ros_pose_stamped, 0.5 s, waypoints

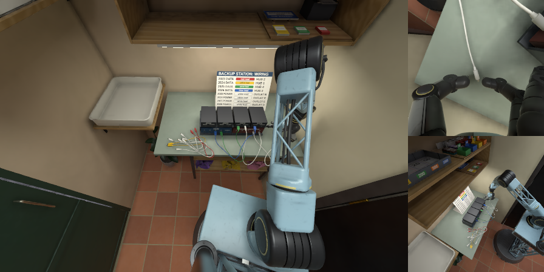R 702 -147 45, -1 -1 -100, 68 73 -1, 23, tips 0 -25 158, 30 122 160, 0 22 160, -30 120 161. Base. Camera 8 223 898, 53 16 -83, 28 -96 0
pose: {position: {x: 0.7017, y: -0.1471, z: 0.0448}, orientation: {x: -0.365, y: -0.931, z: 0.004, w: 0.001}}
gripper: {position: 0.0234}
thumb: {thumb_x: 0.0000, thumb_y: -0.0247, thumb_z: 0.1579}
index: {index_x: 0.0303, index_y: 0.1219, index_z: 0.1595}
middle: {middle_x: 0.0000, middle_y: 0.0220, middle_z: 0.1601}
ring: {ring_x: -0.0303, ring_y: 0.1202, ring_z: 0.1609}
base: {forward: 0.0000, left: 0.0000, turn_left: 0.000}

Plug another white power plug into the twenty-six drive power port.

pose: {position: {x: 0.7059, y: -0.1494, z: 0.0017}, orientation: {x: -0.365, y: -0.931, z: -0.002, w: 0.001}}
gripper: {position: 0.0227}
thumb: {thumb_x: 0.0000, thumb_y: -0.0239, thumb_z: 0.1576}
index: {index_x: 0.0303, index_y: 0.1255, index_z: 0.1560}
middle: {middle_x: 0.0000, middle_y: 0.0218, middle_z: 0.1602}
ring: {ring_x: -0.0303, ring_y: 0.1243, ring_z: 0.1572}
